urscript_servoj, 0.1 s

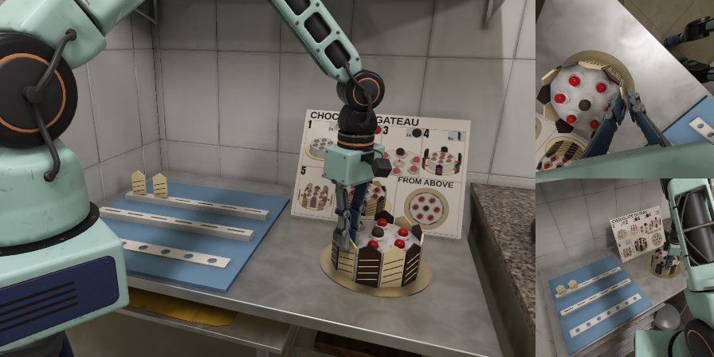R joints -18 48 -32 100 37 41 60, 540 -43 893, 2 0 -100, -100 5 -2, 12. Torso joints 424. Base. Camera -16 -477 1251, 60 73 -33, 78 -63 2
servoj([-0.3226, 0.8447, -0.5507, 1.7525, 0.6473, 0.7105, 1.0445])
rq_move(233)
set_torso([0.424])
set_base([0.000, 0.000, 0.0000])

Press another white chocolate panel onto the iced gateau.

servoj([-0.3233, 0.8444, -0.5505, 1.7533, 0.6475, 0.7096, 1.0443])
